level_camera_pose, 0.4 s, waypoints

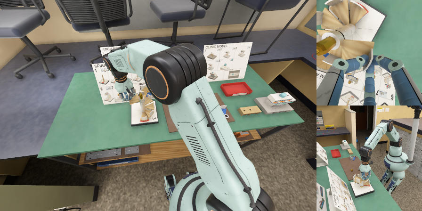R -181 533 437, 1 100 1, -100 1 -9, 0, tips 0 -8 146, 5 4 145, -5 4 146. Base. Camera 726, 0 81 58, 100 0 0
R455633359501600501400501491000t500500500i500500500m500500500 B500500500

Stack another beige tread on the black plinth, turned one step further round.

R455634359502600501400502491029t500524484i474483476m529482474
